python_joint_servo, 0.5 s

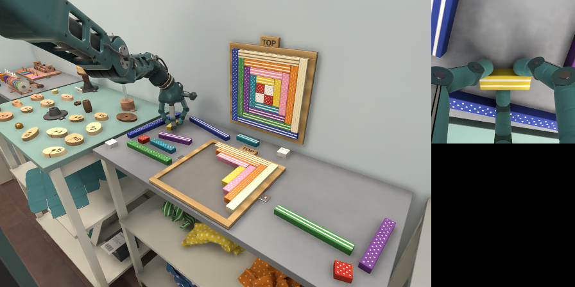R joints -62 50 29 -36 -56 -117, 402 487 17, 0 -1 -100, -97 -23 0, 30, tips 0 -22 152, 20 12 152, -21 12 153. Torso joints 689. Base. Camera 216 -421 472, 31 80 -52, 93 -38 -3
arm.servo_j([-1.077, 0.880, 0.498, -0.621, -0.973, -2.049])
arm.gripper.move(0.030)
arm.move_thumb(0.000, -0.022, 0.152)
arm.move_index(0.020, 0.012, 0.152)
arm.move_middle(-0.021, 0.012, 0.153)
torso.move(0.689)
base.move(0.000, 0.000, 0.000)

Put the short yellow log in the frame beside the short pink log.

arm.servo_j([-1.077, 0.877, 0.505, -0.620, -0.976, -2.051])
arm.gripper.move(0.012)
arm.move_thumb(0.000, -0.015, 0.149)
arm.move_index(0.010, 0.006, 0.147)
arm.move_middle(-0.010, 0.006, 0.147)
torso.move(0.701)
